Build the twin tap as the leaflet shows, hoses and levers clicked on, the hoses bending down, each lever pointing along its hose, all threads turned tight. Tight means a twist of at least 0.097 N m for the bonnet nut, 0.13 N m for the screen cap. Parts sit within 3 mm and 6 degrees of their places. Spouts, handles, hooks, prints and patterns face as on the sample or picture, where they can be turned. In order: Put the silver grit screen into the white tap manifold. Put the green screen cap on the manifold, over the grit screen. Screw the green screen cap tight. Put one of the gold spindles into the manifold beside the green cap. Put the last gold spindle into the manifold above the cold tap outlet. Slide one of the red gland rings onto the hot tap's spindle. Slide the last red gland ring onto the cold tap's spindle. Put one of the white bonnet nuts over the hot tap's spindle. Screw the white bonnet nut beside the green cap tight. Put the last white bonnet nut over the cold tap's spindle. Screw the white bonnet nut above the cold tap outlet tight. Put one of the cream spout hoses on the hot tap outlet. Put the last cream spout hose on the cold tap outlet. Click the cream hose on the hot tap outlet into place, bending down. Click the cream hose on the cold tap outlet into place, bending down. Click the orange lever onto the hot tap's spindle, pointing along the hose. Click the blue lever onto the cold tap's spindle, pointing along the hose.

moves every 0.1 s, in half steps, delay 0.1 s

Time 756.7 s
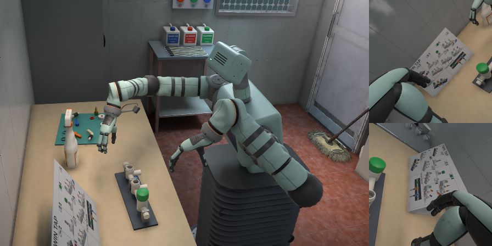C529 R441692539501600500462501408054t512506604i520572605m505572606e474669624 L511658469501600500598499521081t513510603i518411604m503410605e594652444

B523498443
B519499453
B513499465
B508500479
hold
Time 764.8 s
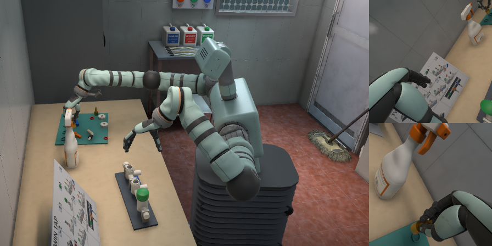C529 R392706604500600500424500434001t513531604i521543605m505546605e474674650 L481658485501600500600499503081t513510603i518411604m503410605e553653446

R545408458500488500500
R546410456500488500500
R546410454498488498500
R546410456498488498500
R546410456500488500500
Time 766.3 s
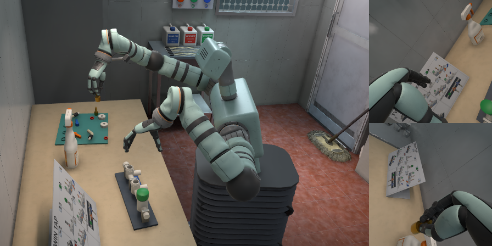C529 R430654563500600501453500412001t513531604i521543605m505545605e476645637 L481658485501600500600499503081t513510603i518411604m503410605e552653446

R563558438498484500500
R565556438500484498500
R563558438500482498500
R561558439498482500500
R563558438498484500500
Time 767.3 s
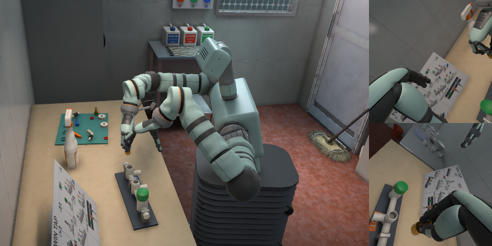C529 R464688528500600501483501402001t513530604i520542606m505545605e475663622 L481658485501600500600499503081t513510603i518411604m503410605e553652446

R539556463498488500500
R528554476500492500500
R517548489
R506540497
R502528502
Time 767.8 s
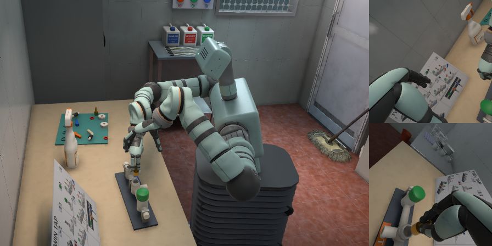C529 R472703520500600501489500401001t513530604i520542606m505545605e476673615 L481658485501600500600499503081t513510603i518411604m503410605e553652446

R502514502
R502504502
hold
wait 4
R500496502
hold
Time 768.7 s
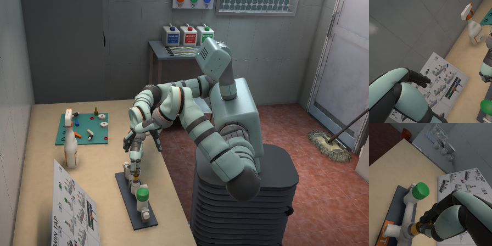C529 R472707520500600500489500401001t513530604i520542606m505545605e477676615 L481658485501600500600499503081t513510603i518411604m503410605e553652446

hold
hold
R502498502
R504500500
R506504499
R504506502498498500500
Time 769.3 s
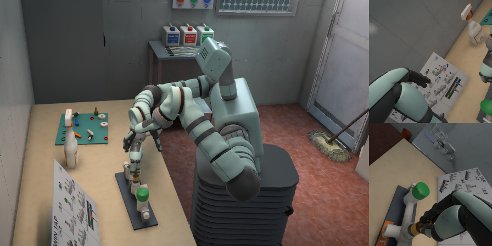C529 R472708519500600500489500401001t513530604i520542606m505545605e477676615 L481658485501600500600499503081t513510603i518411604m503410605e553652446

R502508502
R502508502500500500500
R502506502
R502506502
R502508502
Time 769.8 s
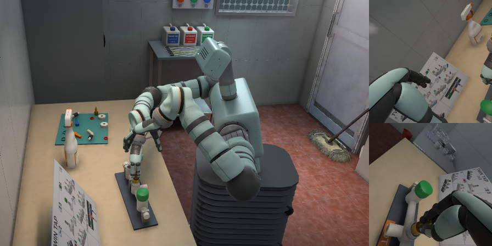C529 R472711519500600500490500400001t513530604i520542606m505545605e477678615 L481658485501600500600499503081t513510603i518411604m503410605e553652446

R502508504
R502508504
R502508502
R502506502
R502504502
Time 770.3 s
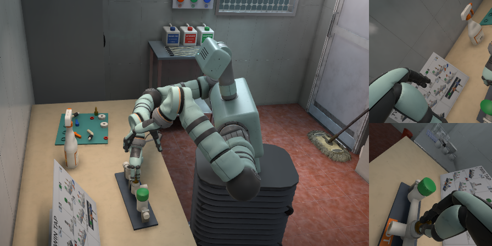C529 R472714519500600500490500400001t513530604i520542606m505545605e477680615 L481658485501600500600499503081t513510603i518411604m503410605e553652446

R502502502
hold
hold
hold
Rt500504499i499498499m500497499
Rt500501500i500499500m500499500
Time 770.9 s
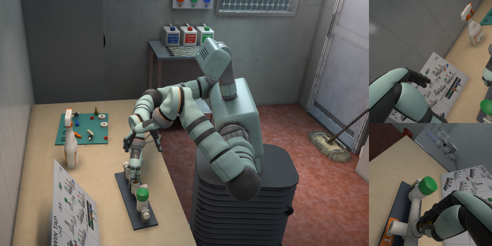C529 R472715519500600500490500400001t513530604i520542606m505545605e477681615 L481658485501600500600499503081t513510603i518411604m503410605e553652446

Rt500499500i500501500m500501500
Rt500498500i500502501m500502500
Ri500503500m500503499
Rt500497500i500503500m500503500
Rt500493500i500513499m500509500
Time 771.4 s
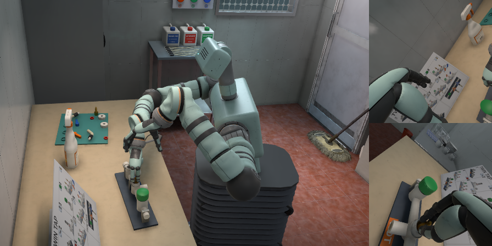C529 R472715519500600500490500400006t512527605i520544606m505548605e477681615 L481658485501600500600499503081t513510603i518411604m503410605e553652446

Rt500494500i500513500m500507500
Rt500498500i500509500
Ri500503500
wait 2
R502492502
R502484504
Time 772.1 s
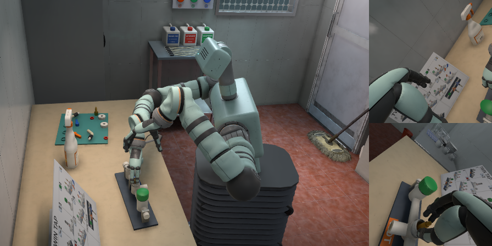C529 R472715519500600500490500400020t512523605i520556605m505555605e477681615 L481658485501600500600499503081t513510603i518411604m503410605e553652446

R503472506
R499460510500502500500
R490456525500506500500
R484458544500508500500t500499500m501501500
R474470566500512500500
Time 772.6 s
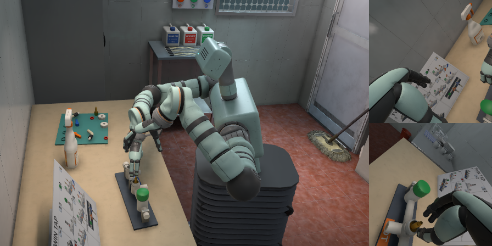C529 R471707522500600500488500401020t512523605i520556605m505555605e476676617 L481658485501600500600499503081t513510603i518411604m503410605e553652446

R465484583500516498500
R460494594500518498500
R458496598500520500500i500501500m500501500
R458496598502520500500
R456498598502518500500t500499500
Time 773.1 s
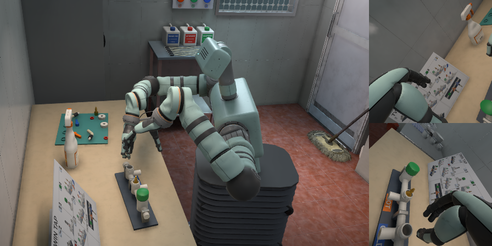C529 R461703544500600499473499404021t512522605i520556605m506556605e473675638 L481658486501600500600499503081t513510603i518411604m503410605e553652446

R456498598500518500500
R458498600500520500500i500501500
R458498598502520500500
R458498598502518500500
R458500598502518500500e528508564
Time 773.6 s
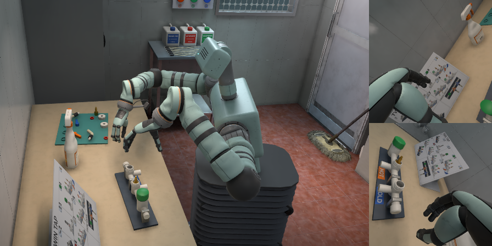C529 R448703571500600499456499410023t512522605i520558605m506557605e477675661 L481658486501600500600499503081t513510603i518411604m503410605e553652446

R458500596500520500500
R458502596500520500500
R458502598502518500500
R458502598502518500500
R458504598500520500500
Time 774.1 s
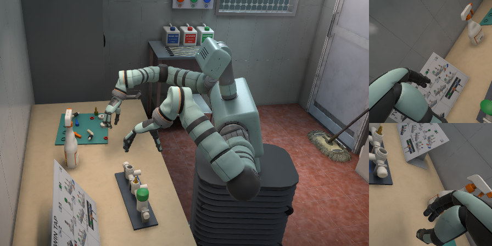C529 R436704597500600500441500420023t512522605i520558605m506557605e486675678 L481658485501600500600499503081t513510603i518411604m503410605e553653446

R458502598500520500500
R458502596502520502500
R458504596502520502500
R458504596500520500500
R458502596500518500500
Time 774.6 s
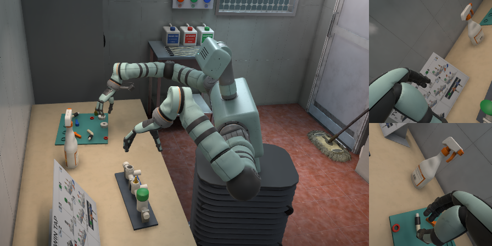C529 R423706624500600500426500432023t512522605i520558605m506557605e494675689 L481658486501600500600499503081t513510603i518411604m503410605e553653446

R458502596500518502500
R458504598502520502500
R460504596502520500500
R460502594500520500500
R460504592500518502500
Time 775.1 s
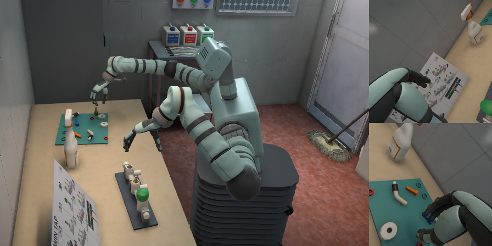C529 R411708651500600500415500447023t512522605i520558605m506557605e497675692 L481658486501600500600499503081t513510603i518411604m503410605e553653446

R467514579502516502500
R475522560502512500500
R483528538502508500500
R492532519502506502500
R499524506
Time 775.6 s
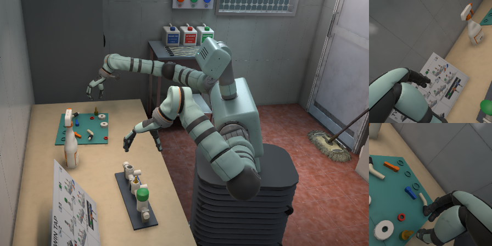C529 R402713670501600499409500458023t512522605i520558605m506557605e495677689 L481658486501600500600499503081t513510603i518411604m503410605e553653446

R502514502
R502506500
hold
hold
hold
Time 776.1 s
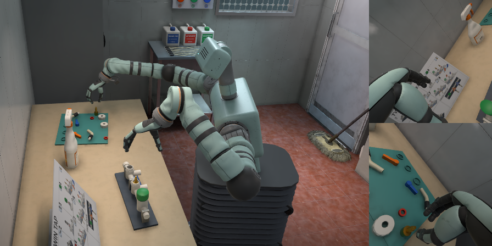C529 R402718671500600500409500459023t512522605i520558605m506557605e495679689 L481658486501600500600499503081t513510603i518411604m503410605e553653446

hold
hold
R504496498
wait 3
R504504500
R502512500
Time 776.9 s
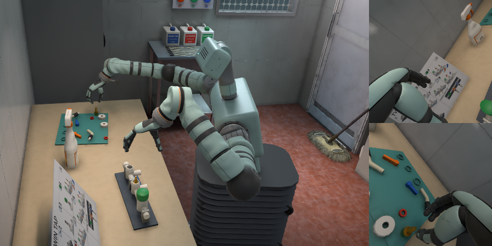C529 R402718671500600500409500459023t512522605i520558605m506557605e495679689 L481658486501600500600499503081t513510603i518411604m503410605e553652446

R502522500
R502532500
R502536500
R502532500
R502520500
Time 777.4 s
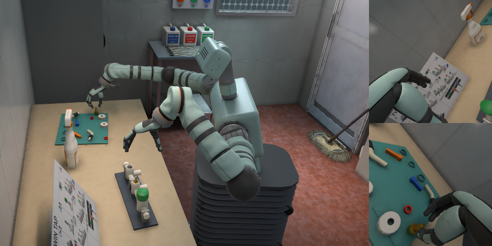C529 R402725671500600500409500459023t512522605i520558605m506557605e495683688 L481658486501600500600499503081t513510603i518411604m503410605e553652446

R504510500
R504504500
hold
hold
hold
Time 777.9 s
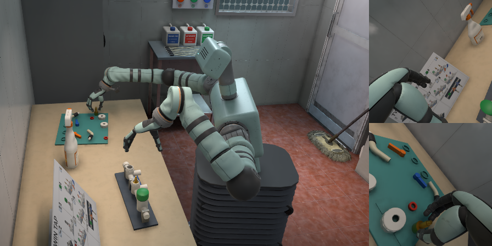C529 R402729671500600500409500459023t512522605i520558605m506557605e495685688 L481658486501600500600499503081t513510603i518411604m503410605e553652446

Rt500506500i500495500m500495500
hold
Rt500506500i500495500m500495500
Rt500505500i500495500m500495500
Rt500505500i500495500m500495500
Rt500505500i500494500m500495500
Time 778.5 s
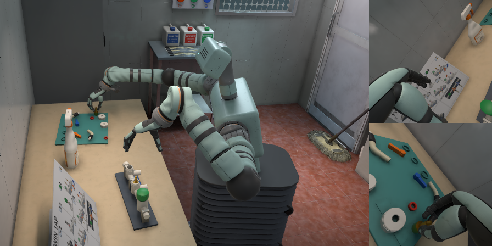C529 R402729671500600500409500459009t512529605i520551606m506550605e495685688 L481658486501600500600499503081t513510603i518411604m503410605e553652446

Ri500494500m500495500
Rt500500499i500494500m499500500
Rt500504499i499499499m499498499
Rt501509497i499498498m499496498
Ri499499499
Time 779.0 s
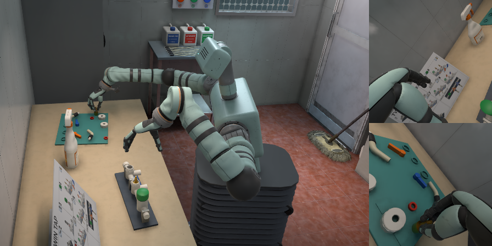C529 R402729671500600500409500459003t513530605i520545605m505548606e495685688 L481658486501600500600499503081t513510603i518411604m503410605e553652446

Rt500507498
hold
Ri499497499
hold
hold
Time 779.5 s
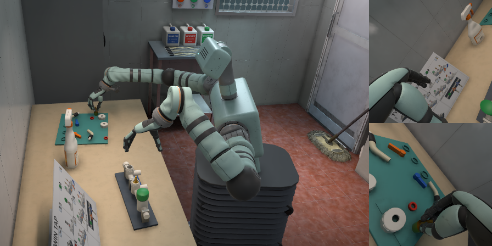C529 R402729671500600500409500459002t513532605i520546605m505548606e495685688 L481658486501600500600499503081t513510603i518411604m503410605e553652446

R502490500
R502482500
R502466500
R504448500
R504428500
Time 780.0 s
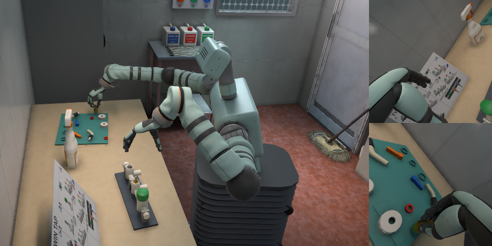C529 R402724671500600500409500459002t513532605i520546605m505548606e495683688 L481658486501600500600499503081t513510603i518411604m503410605e553653446

R506416499t499507498m500495498
R515414493t499508498
R527420486t499509497
R542430478e522462524
R556438473t500508497m500494497
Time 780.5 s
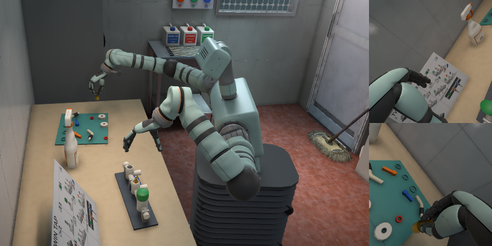C529 R406703668500600500409500459002t512532605i520546605m505548606e497674692 L481658486501600500600499503081t513510603i518411604m503410605e553652446

R560450473
R554458473
R540470481
R525482488
R512490495
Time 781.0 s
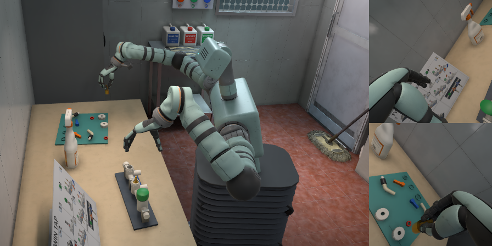C529 R419692662499600501409500459002t512532604i520546605m505548606e506666699 L481658486501600500600499503081t513510603i518411604m503410605e553653446

R506494497
hold
hold
B500500501
B500500510
B500501527
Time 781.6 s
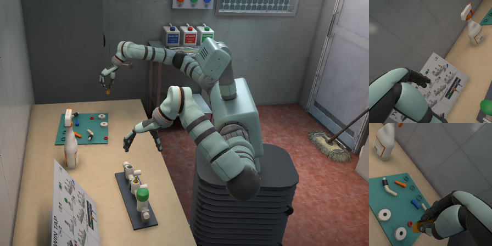C529 R420692661500600500409500459002t512532604i520546605m505548606e506665699 L481658486501600500600499503081t513510603i518411604m503410605e553653446

B499501544
R502496496 B499501555
B499501559
B499501556
B499501546
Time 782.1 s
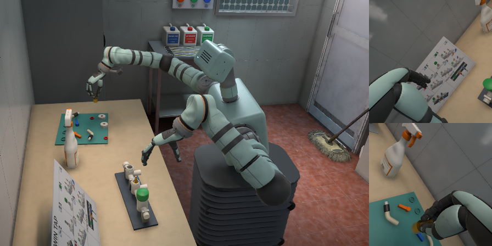C529 R409692633500600500417500445002t512532604i520546605m505548606e488665685 L498658470501600500598499519081t513510603i518411604m503410605e576653442

B500501531
hold
Rt499508498
hold
hold
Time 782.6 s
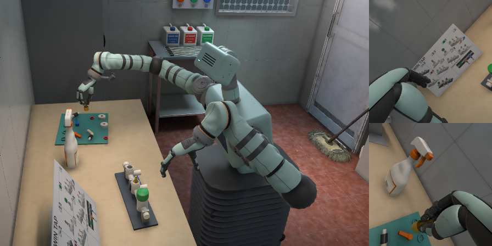C529 R404692616500600500423500437002t512532605i520545605m505548606e478665675 L509658462501600500596499529081t513510603i518411604m503410605e589653442

hold
hold
hold
hold
R509496491500498500500
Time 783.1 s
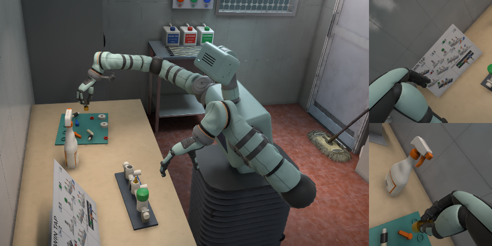C529 R404692616500600500422500437002t512532605i520545605m505548606e478665675 L509658462501600500596499529081t513510603i518411604m503410605e589653442

R520496480500494500500
R533496463500488500500
R546496446500482500500
R556496429500478500500
R561496421498476500500
